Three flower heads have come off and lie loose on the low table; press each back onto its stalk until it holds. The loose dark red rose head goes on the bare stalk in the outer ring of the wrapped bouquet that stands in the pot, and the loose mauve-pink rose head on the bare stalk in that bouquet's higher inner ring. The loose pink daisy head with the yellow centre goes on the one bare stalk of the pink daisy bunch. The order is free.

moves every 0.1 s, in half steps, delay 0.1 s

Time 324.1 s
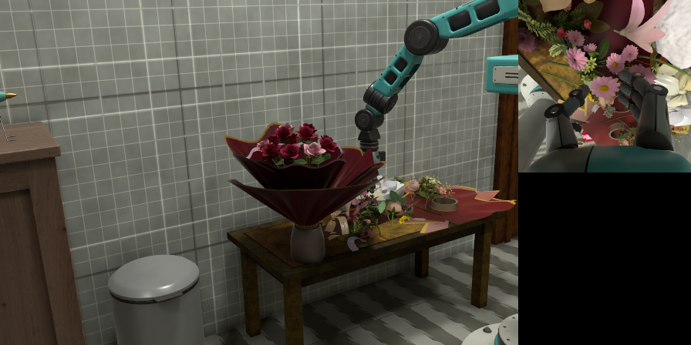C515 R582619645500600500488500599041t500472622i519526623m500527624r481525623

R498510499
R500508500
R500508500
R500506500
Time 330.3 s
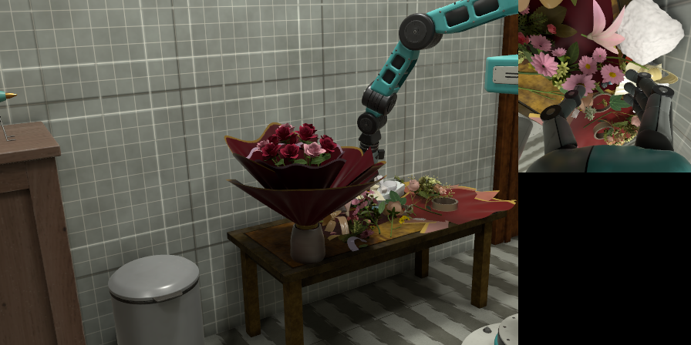C515 R580616652496595530488470595052t500466621i519534623m500533624r481533623

Rt500498501
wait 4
Rt500497501
hold
R502512499
R502514499
hold
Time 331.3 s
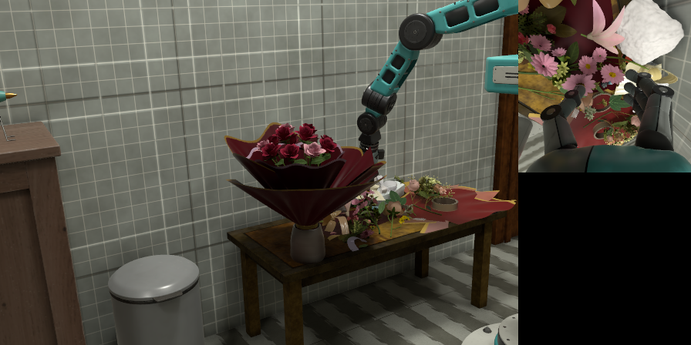C515 R580616652496595530488470595052t500466621i519534623m500533624r481533623

hold
Rt500498501
Rt500500501
R500500500t500501500
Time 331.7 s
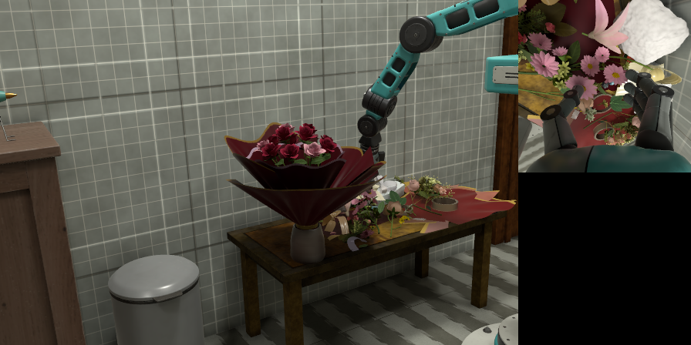C515 R580618652497595530488470594055t500463622i519534623m500533624r481533623

Rt500502499
Rt500502499
Rt500502499
hold
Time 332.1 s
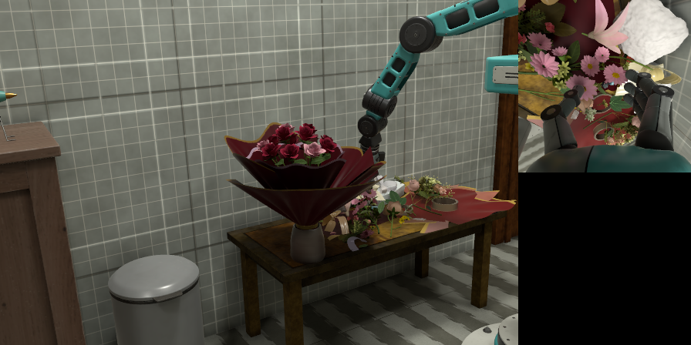C515 R580618652496595531488469594054t500464622i519534623m500533624r481533623

hold
hold
hold
hold
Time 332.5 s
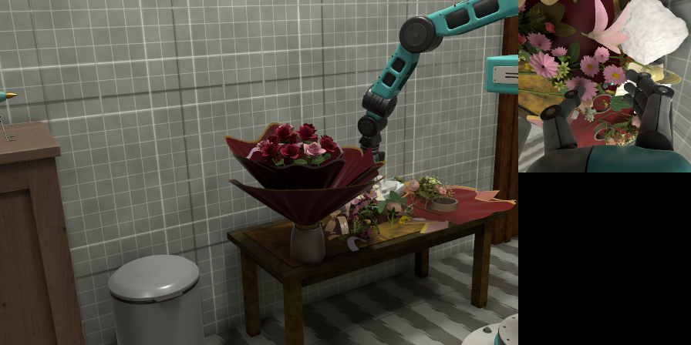C515 R580618652496595531488469594053t500465621i519534623m500533624r481533623

hold
hold
hold
hold
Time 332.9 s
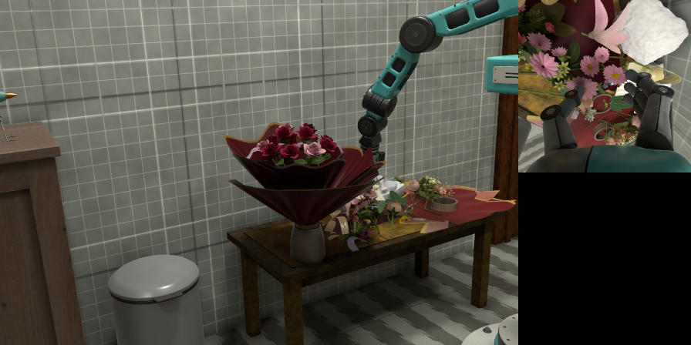C515 R580618652496595531488469594053t500465621i519534623m500533624r481533623

hold
hold
hold
hold
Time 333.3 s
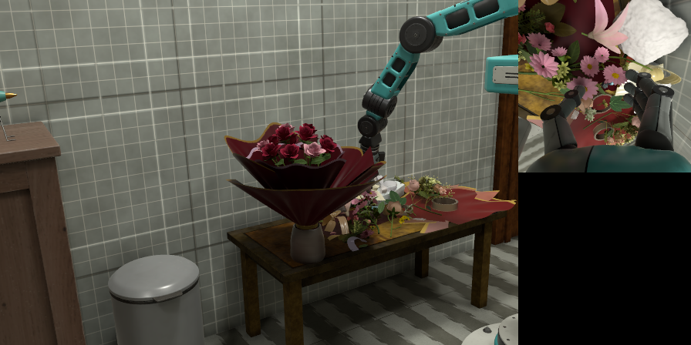C515 R580618652496595531488469594053t500465621i519534623m500533624r481533623

hold
hold
hold
hold
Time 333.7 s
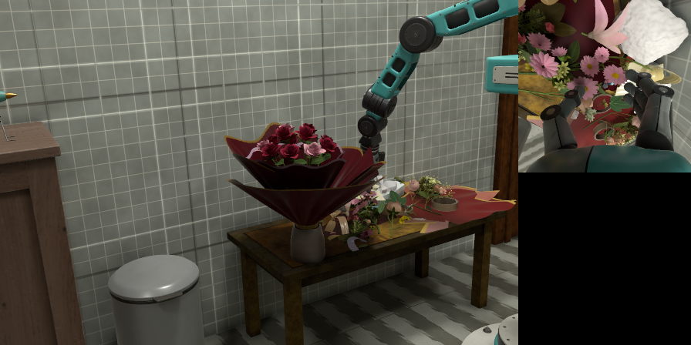C515 R580618652496595531488469594053t500465621i519534623m500533624r481533623

hold
hold
R500496500t500498500i500502500m500502499r500502500
R502492499t500497500i500503500m500503499r500503500
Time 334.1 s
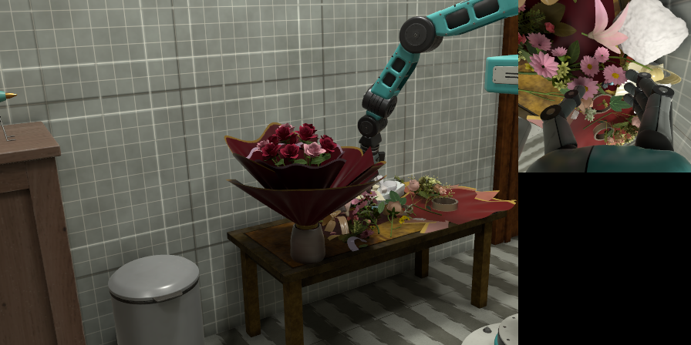C515 R580618652497595531488469594053t500465621i519534623m500533624r481533623

R503490497498498499500
R502490494497494495500m500502500
R503494488495486490500
R503498482489480486500
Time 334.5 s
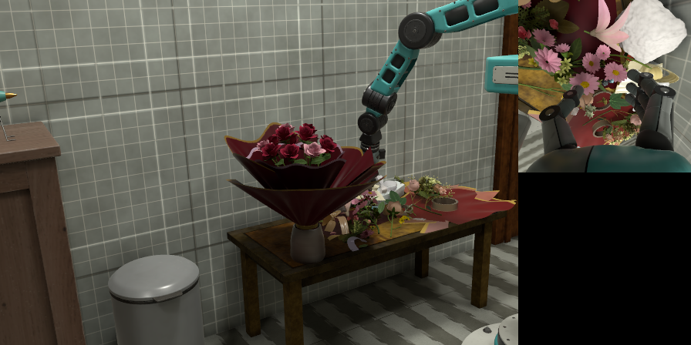C515 R581615651498596529483471594058t500463621i519536623m500536623r481536623

R504506478489478486500
R507512475489480486500
R506516479491484489500
R503514488496490493500
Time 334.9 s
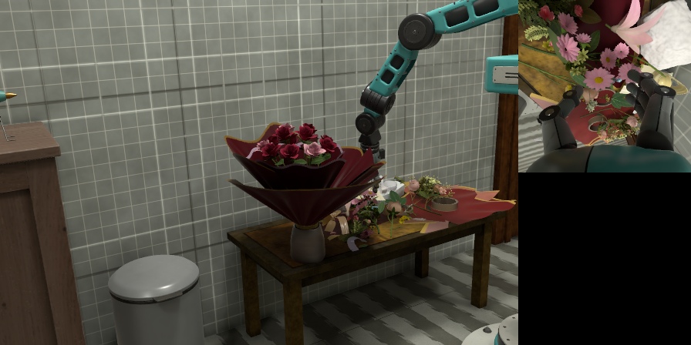C515 R582617646504598522467481592059t500463621i519536623m500537623r481536623

R502510494
hold
hold
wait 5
R502506501
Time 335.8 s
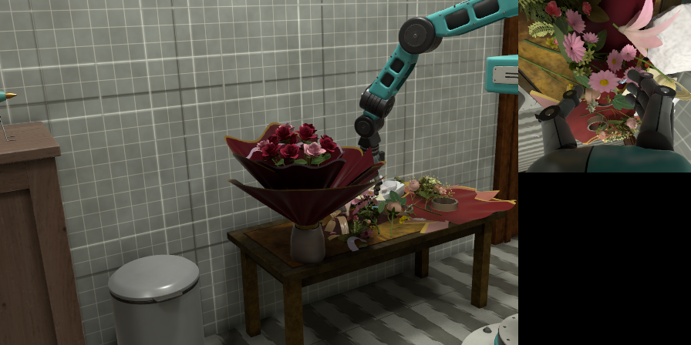C515 R583619645506598521463483591059t500463621i519536623m500537623r481536623

R503512503
R503514503
R501514502
R499512502
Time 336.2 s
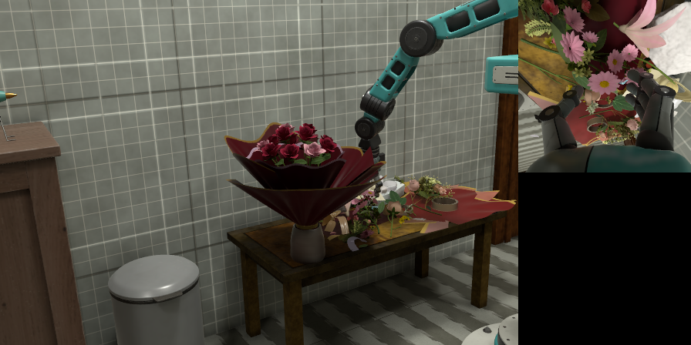C515 R583621645506598521463483591059t500463621i519536623m500537623r481536623

R499508502
R500506500
hold
R500500500
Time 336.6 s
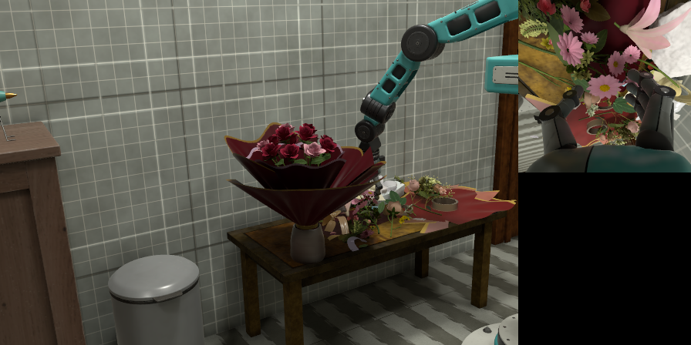C515 R583623646506598521463483591059t500463621i519536623m500537623r481536623

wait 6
Rt500502500i500499500m500499500r500498500
Rt500505500i500495500m500495500r500495500
hold
Rt500505500i500495500m500495500r500495500
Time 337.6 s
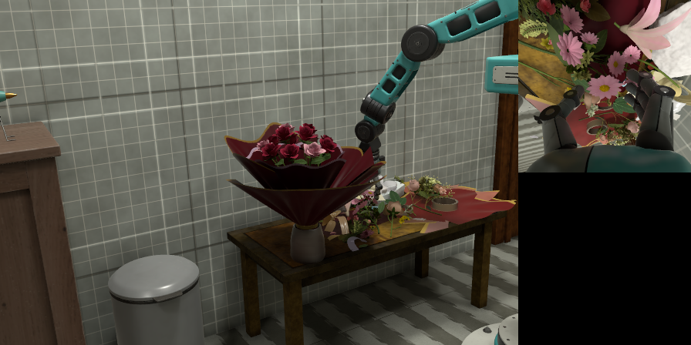C515 R583623646506598521463483591055t500465621i519534623m500535623r481534623

Rt500505500i500495500m500495500r500495500
Rt500501500i500499500m500499500r500499500
Rt500505500i500498500m500498500r500498500
Rt500508499i500497500m500496500r500497500
